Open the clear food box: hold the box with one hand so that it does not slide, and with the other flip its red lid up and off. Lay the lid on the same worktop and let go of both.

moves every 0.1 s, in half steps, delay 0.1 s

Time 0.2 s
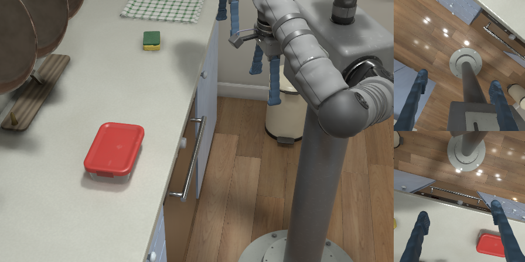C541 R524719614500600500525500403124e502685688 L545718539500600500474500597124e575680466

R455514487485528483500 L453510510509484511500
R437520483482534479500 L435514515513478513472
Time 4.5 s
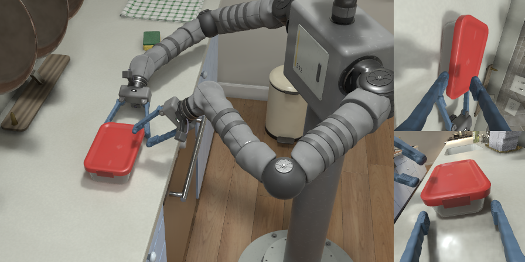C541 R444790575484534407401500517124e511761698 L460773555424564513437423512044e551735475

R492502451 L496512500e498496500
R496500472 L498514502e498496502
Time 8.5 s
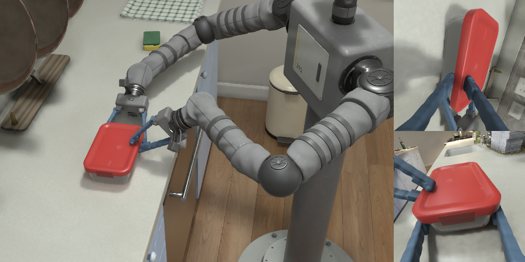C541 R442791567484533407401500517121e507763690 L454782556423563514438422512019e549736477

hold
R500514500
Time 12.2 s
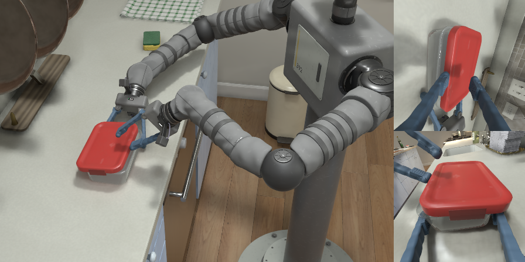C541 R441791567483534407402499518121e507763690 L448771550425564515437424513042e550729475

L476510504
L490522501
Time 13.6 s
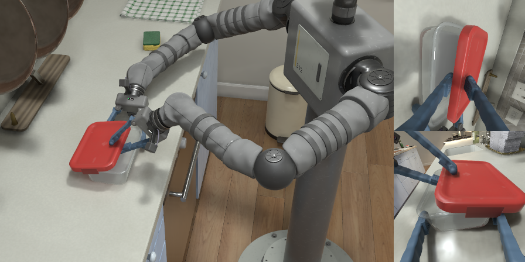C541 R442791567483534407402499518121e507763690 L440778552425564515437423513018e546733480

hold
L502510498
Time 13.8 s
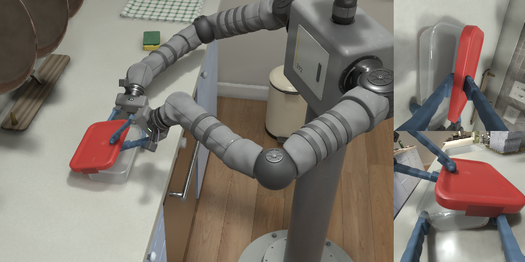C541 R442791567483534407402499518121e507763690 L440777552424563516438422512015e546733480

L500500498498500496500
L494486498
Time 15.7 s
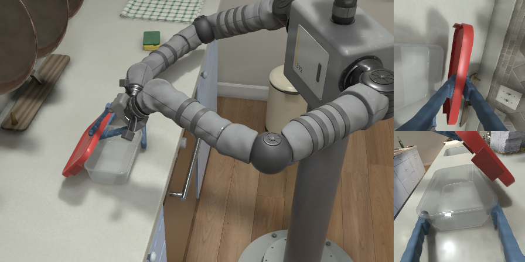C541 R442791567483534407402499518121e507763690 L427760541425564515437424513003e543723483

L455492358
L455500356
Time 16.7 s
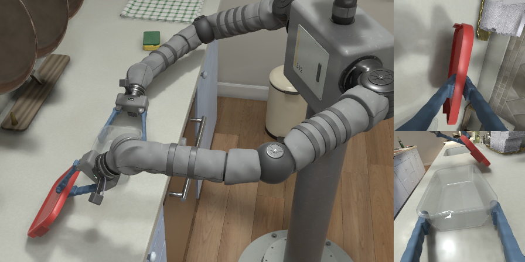C541 R442791567483534407402499518121e507763690 L412769496425564515437423513003e545729481

L506514496
L512510497
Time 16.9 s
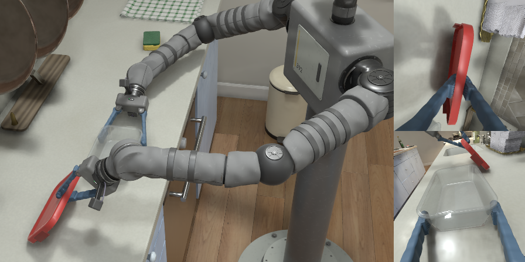C541 R442791567483534407402499518121e507763690 L412772495425564515437423513004e545731481

L520516496
L525526494
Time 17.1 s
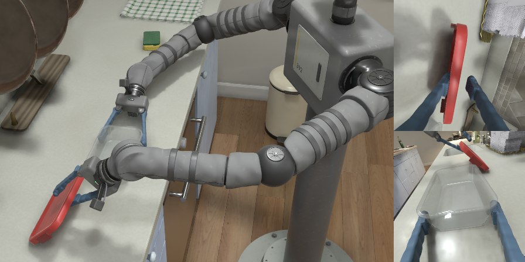C541 R442791567483534407402499518121e507763690 L413772495425564515437423513028e545731481

R502512500 L529534492
R502506500502500502500 L529540494
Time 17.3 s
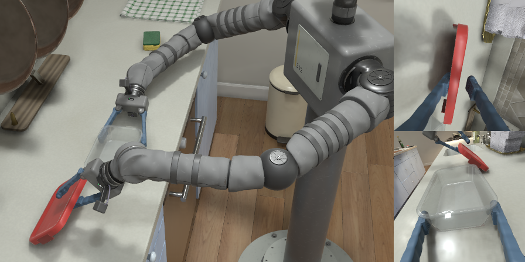C541 R442791567483534407402499518121e507763690 L415774494425564515437423513028e547732479

R502502500500500500510 L529544494
R502500500 L528548496
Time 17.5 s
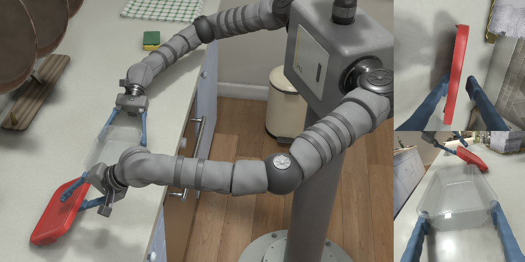C541 R442791567483534407402499518121e507763690 L417777494425564515437423513028e549733476

L527552494
L524556496
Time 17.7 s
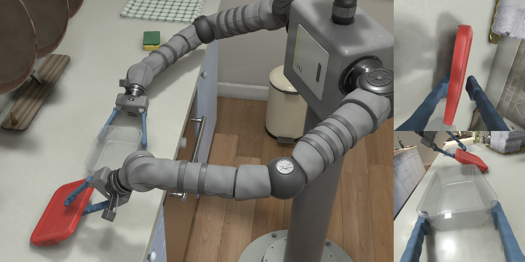C541 R442791567483534407402499518124e507763690 L420781493425564515437423513028e551735475

L520556496
L514544497
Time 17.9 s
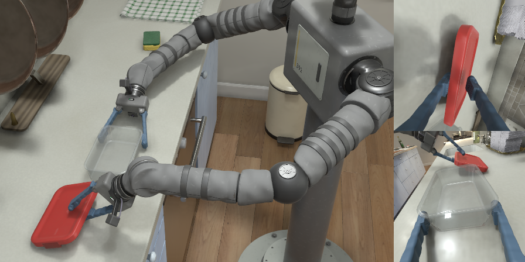C541 R442791567483533407402499518124e507763691 L421785493425564515437423513028e553737473

hold
hold
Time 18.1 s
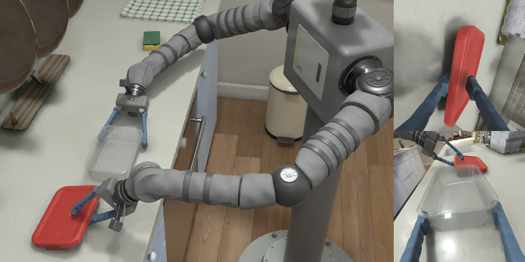C541 R442791567483534407402499518124e507763691 L423789493425564515437423513028e554740473

hold
hold
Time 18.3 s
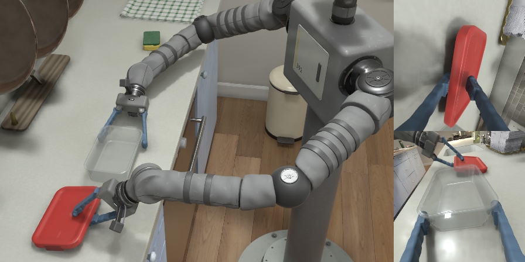C541 R442791567483534407402499518124e507763691 L423789493425564515437423513028e554740473

R500500504 L520500496
R501500510 L543500491
R504498524 L565500485
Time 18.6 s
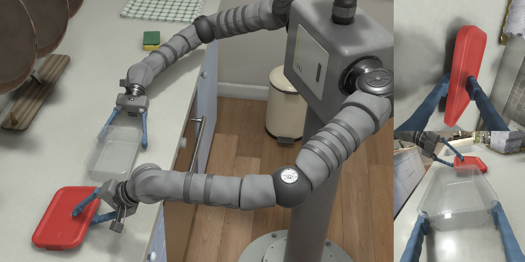C541 R442791567483534407402499518124e507763691 L423789493425564515437423513028e555740472

R509496541 L577498484500500500532
R511492563 L581488484
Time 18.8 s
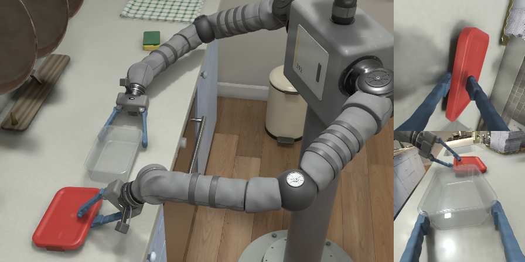C541 R442791568483533407402499518124e508763692 L427789491425564515437423513028e559740468

R518482584 L579474486
R525462594 L565444489500500494500
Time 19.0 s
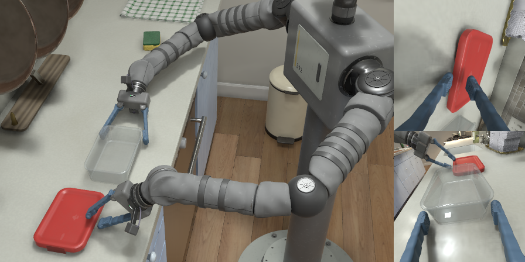C541 R443791572483534407402499518124e509762695 L434789490425564514437423513028e564740464

R535440597 L547414492499500488500
R542416581 L526388496497500484500
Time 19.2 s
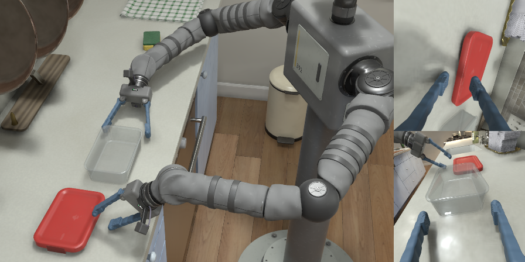C541 R445789579483534407402499518124e512760701 L439786489425564514437424513057e569738460

R543406563 L512384499497500482500
R533424537 L504412502
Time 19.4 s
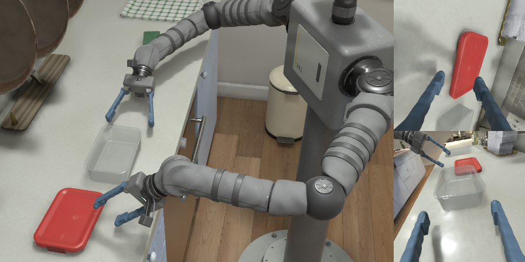C541 R447783586483534407402499518124e516756708 L442778488427567514434426513060e570733458

L502448502499500490500
hold
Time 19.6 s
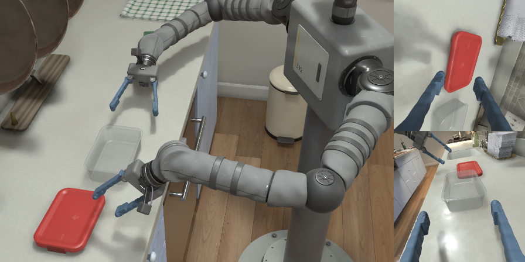C541 R451776590483534407402499518124e518751712 L443770489430570513431429514060e569727458

hold
hold
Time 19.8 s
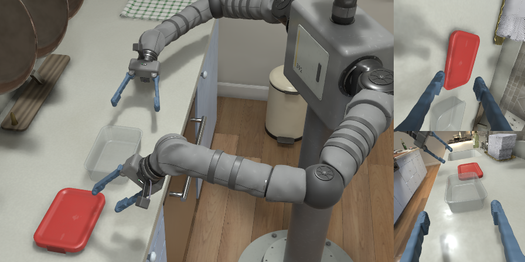C541 R451774591483534407402499518124e518750713 L443767489432572513430430514060e568725459

hold
hold
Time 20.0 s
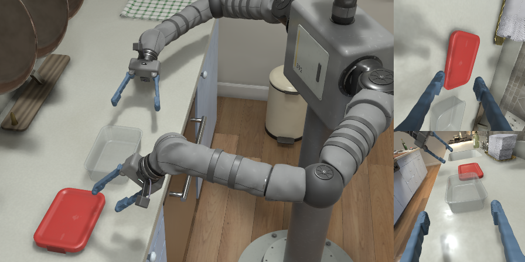C541 R452773591483534407402499518124e518750713 L443767489432572513429431514060e568725459

hold
hold
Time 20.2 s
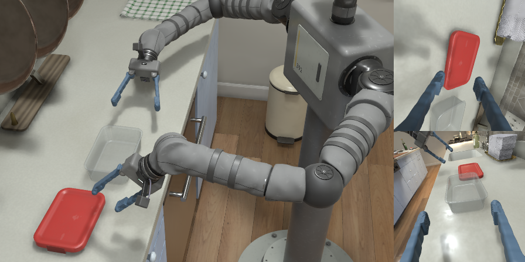C541 R452774591483534407402499518124e518750713 L443767489432572513429431514060e568725459

hold
hold
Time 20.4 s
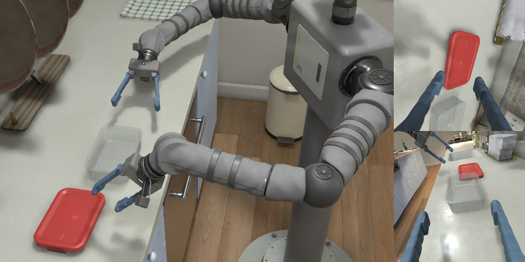C541 R452774591483534407402499518124e518750713 L443767489432572513429431514060e568725459

hold
hold
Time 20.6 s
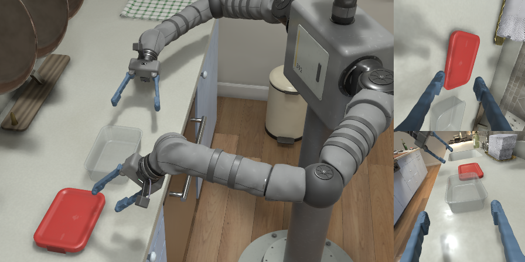C541 R452774591483534407402499518124e518750713 L443767489432572513429431514060e568725459

done
